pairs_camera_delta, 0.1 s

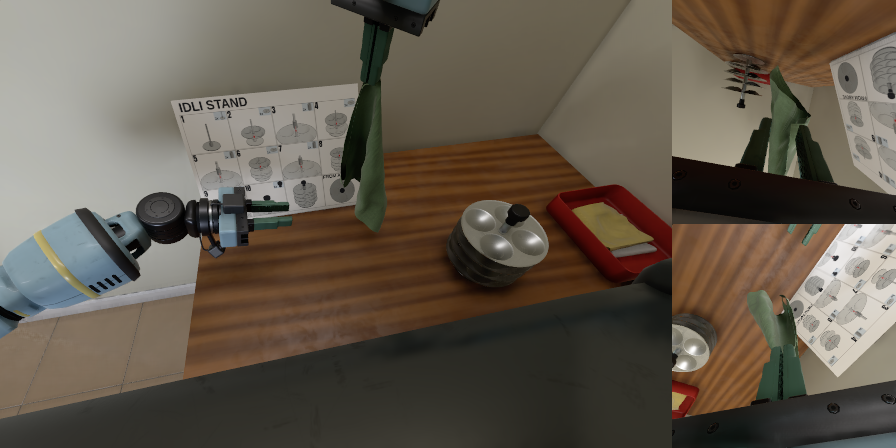R 49 -212 367, -5 43 90, -86 -48 18, 2. L -105 -20 534, 93 -5 36, -27 -78 57, 29. Base. Camera 566, 0 -60 -80

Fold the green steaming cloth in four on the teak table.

R: position x=+0 y=+0 z=+0 rotation rx=+0.0 ry=+3.6 rz=+7.3 grip=+2 | L: position x=+0 y=+0 z=+0 | base forward=+0 left=+0 turn_left=+0.0
